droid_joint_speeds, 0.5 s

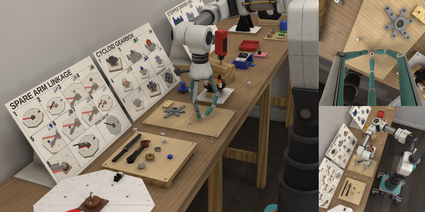R joints 82 24 -93 111 -102 87 -4, 378 27 31, 0 0 -100, 3 -100 0, 28, tips 0 -20 200, 18 10 200, -17 10 200. Torso joints 338. Camera -207 1316 770, 46 -77 -44, -87 -48 -6

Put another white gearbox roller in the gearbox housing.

[-0.02, 0.00, -0.01, -0.01, -0.02, -0.01, 0.00, 0.85, 0.000, 0.003, 0.000, 0.000, 0.000, 0.000, 0.003, -0.002, 0.000, 0.000]
